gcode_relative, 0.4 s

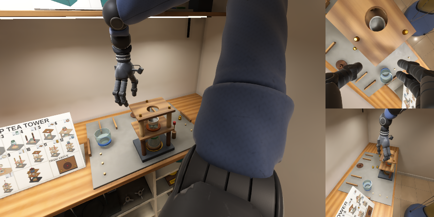R 543 -576 1142, 1 0 -100, -16 99 0, 81, tips 0 -53 176, 15 51 178, -15 51 178. Base. Head -62 32. Camera 95 -87 1483, 40 -75 -53, -88 -47 0

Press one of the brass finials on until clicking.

G91 G1 X14.6 Y-9.0 Z1.7 A-0.2 B0.2 C15.8 S82.0
